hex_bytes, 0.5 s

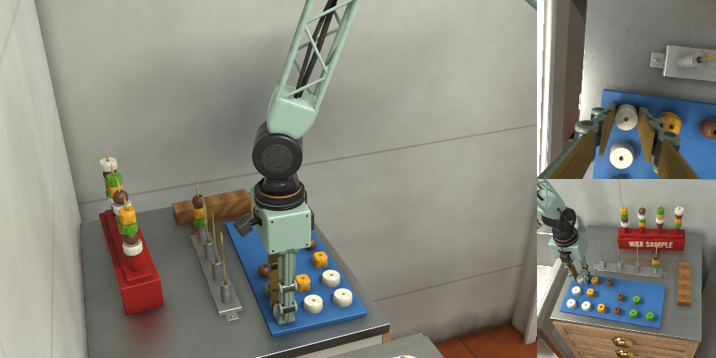R 4 755 899, 0 100 0, -27 0 96, 37. Camera 1689, -1 47 88, 100 3 0

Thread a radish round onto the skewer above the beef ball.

80684B673800800800D20
